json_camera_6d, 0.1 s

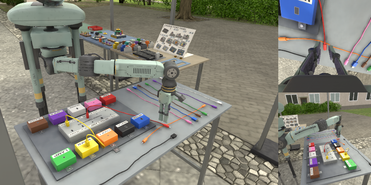R 129 119 1010, -4 89 46, 56 -36 75, 25. Base. Camera 628, 3 -89 -46
{"arm": {"position": [0.129, 0.119, 1.010], "rotation": [-0.830, -0.286, 0.478, 0.556, -0.363, 0.748], "gripper": 0.025}, "base": [0.000, 0.000, 0.000]}

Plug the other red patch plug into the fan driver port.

{"arm": {"position": [0.128, 0.136, 1.019], "rotation": [-0.840, -0.279, 0.465, 0.541, -0.367, 0.757], "gripper": 0.024}, "base": [0.000, 0.000, 0.000]}
